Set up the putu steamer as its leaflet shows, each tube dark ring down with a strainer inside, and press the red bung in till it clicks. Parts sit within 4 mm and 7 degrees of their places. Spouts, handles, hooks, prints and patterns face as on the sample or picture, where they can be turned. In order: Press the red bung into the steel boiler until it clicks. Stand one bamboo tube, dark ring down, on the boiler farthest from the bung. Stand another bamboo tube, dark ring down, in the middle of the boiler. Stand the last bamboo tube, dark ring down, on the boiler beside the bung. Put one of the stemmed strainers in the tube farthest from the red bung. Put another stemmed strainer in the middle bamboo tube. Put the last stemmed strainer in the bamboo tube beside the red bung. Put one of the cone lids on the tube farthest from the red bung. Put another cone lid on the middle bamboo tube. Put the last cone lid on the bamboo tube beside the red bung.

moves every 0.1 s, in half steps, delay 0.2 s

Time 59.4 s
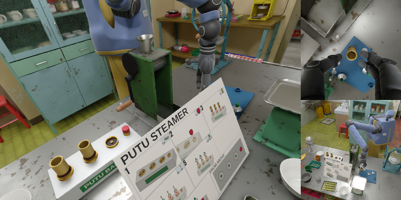C536 R549607406500600500514500599048t500464676i515535678m485535678e455465400

R500522503t500511500
R497510503t500503500i500498500m500498500
Rt500502500i500499500m500498500
R497498503t500506498i500496499m500496499
Rt500510497i500492498m500492498
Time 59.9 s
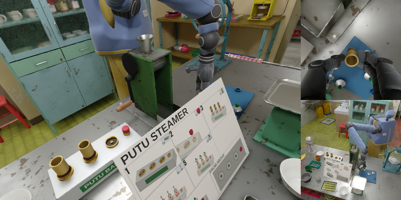C536 R549614406500600500514500599031t500473676i515526678m485526678e457468399

hold
Rm500493498
hold
hold
R500482503
R500466503
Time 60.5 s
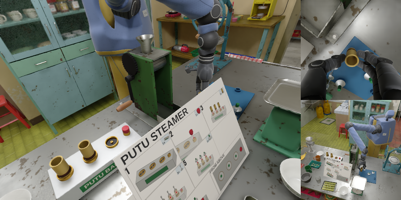C536 R549614406500600500514500599028t500475676i515525677m485525677e457468399

R499442501
R496420502
R493394496e470448524
R487380488499502501500e464440530
R476380470499504501500e453446530
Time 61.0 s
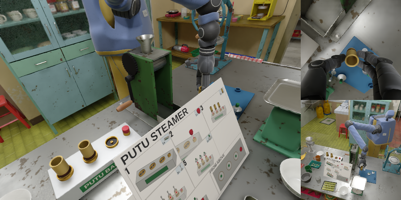C536 R549601406501600500514500599028t500475676i515525677m485525677e451459403

R461396451500506500500e446456529
R442434427501506501500e444478519
R427470408500506503500e447496511
R416492402500508503500e449502508
R414494405499508501500e452498511
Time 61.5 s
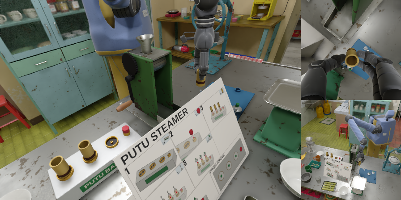C536 R539576393501600500518499598028t500475676i515525677m485525677e435450410

R408492411497508500500e455494513
R403492414497508500500
R399492418497508503500
R396494424497508503500
R392494431499508501500
